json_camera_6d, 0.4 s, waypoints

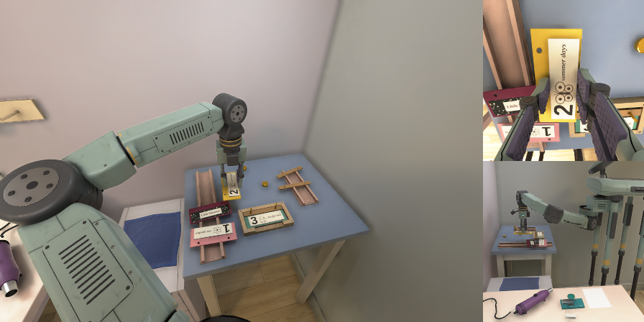R -31 66 596, 0 79 61, 99 -9 12, 33. Base. Camera 498, 0 -80 -60
{"arm": {"position": [-0.031, 0.066, 0.596], "rotation": [-0.157, -0.600, 0.785, 0.988, -0.095, 0.125], "gripper": 0.033}, "base": [0.000, 0.000, 0.000]}

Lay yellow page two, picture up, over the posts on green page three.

{"arm": {"position": [0.032, 0.098, 0.549], "rotation": [0.655, -0.451, 0.606, 0.755, 0.395, -0.523], "gripper": 0.023}, "base": [0.000, 0.000, 0.000]}
